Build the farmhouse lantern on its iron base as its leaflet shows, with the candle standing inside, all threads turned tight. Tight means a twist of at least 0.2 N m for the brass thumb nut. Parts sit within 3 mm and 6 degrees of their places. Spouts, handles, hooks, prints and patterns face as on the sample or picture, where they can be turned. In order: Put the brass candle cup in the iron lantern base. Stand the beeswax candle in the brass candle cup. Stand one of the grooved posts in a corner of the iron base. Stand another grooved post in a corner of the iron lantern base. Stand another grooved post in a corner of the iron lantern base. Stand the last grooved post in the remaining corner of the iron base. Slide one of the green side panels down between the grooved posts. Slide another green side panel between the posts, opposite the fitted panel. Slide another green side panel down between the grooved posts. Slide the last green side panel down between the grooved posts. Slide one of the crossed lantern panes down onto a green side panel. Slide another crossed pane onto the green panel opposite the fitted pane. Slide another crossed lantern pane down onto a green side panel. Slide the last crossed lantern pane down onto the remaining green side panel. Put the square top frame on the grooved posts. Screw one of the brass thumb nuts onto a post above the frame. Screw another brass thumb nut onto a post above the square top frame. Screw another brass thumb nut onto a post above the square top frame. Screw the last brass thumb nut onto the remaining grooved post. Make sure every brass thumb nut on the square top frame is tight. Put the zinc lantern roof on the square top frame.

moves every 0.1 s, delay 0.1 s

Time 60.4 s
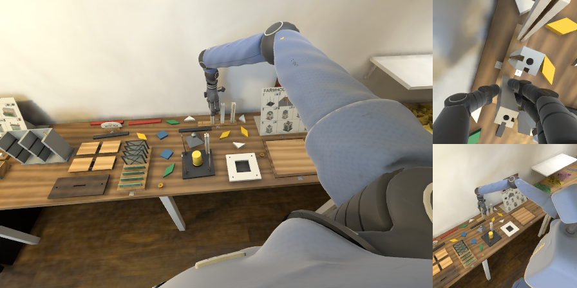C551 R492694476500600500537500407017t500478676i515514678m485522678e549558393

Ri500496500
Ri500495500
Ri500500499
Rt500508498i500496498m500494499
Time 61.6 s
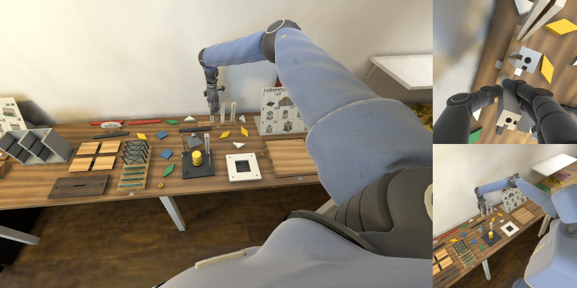C551 R492690475500600500538500407007t500483675i515504676m485521678e549557393

R500458498500491500500
R500451499500486500500t500512495i500496498m500486495e502479499
R499446498499481500500t500511496i500497499m500487496
R497443494499476500500t500513495i500495498m500485495
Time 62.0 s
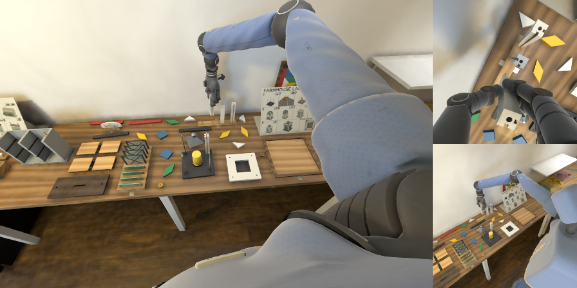C551 R492671475500600501553501415007t500483675i515504676m485521678e554545393

R493441488500473499500t500514494i500494497m500484494
R487449474500472499500t500516493i500492496m500482493
R479461462499471500500i500493497
R475475453499472500500
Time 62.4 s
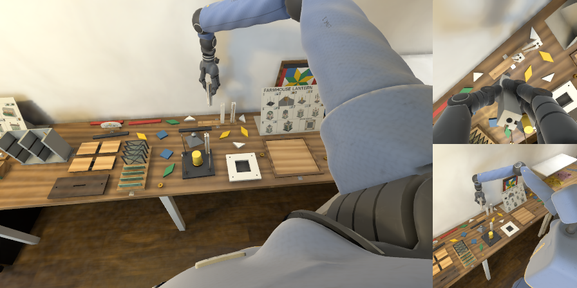C551 R488649468500600501583501444006t500483675i515503675m485521678e559527391

R471485449499474500500m500481493
R469491447499475500500
R469492446499475500500
R470493445499476500500e491485497
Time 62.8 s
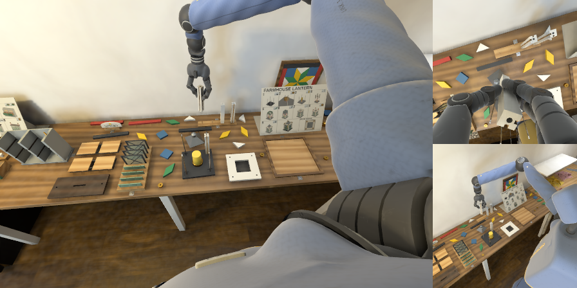C551 R475642446499600501598501481006t500484675i515503676m485521678e561516388

R470493445499476500500
R469495445499476500500
R470497447499476500500
R472499450499477500500
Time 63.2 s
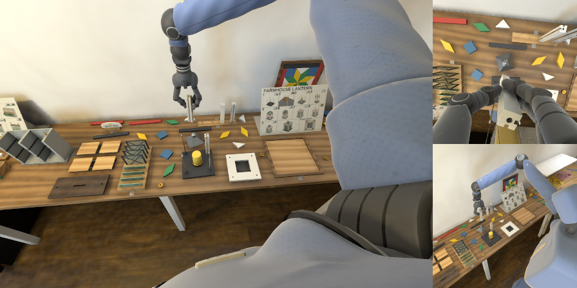C551 R463640423500600501598500518006t500484675i515503676m485521678e558509387

R475502455499480500500t500514494i500497499m500483494
R482506468499486500500t500515493i500496498m500482493
R489509481499492500500t500514495i500497499
R496506491t500512495i500498499m500484494
